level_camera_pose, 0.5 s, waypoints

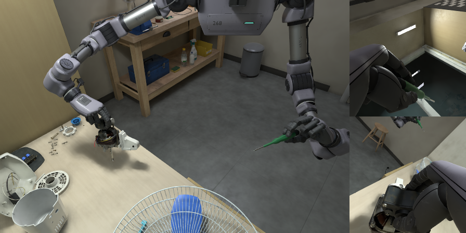R -303 584 657, 17 98 -10, 90 -19 -39, 36, tips 16 16 124, 22 66 125, 5 69 126, -12 43 55, -28 40 51. L 328 515 499, -92 12 -36, 23 93 -27, 9, tips 15 -33 124, 21 -57 125, 5 -56 125, -12 -43 56, -28 -40 50. Base. Camera 797, -3 65 76, 100 4 0
R424646414517598490590481461036t500500500i500500500m500500500r500500500l500500500 L582629375408512464523593473009t500500500i500500500m500500500r500500500l500500500 B500500500

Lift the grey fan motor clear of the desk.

R426645411518598491591480463021t502532491i499483495m500483493r500499501 L582629375408512464523593473000t502480493i499511496m500509496l500501501 B500498490
